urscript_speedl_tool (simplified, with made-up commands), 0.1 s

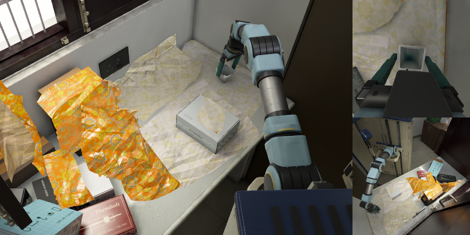R 264 1066 1167, -9 99 11, 82 1 57, 79. Camera 1123, 3 77 64, 100 -4 0

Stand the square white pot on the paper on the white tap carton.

speedl(in_tool([-0.002, 0.004, 0.008, 0.02, 0.02, 0.00]), a=5)
rq_move(2)
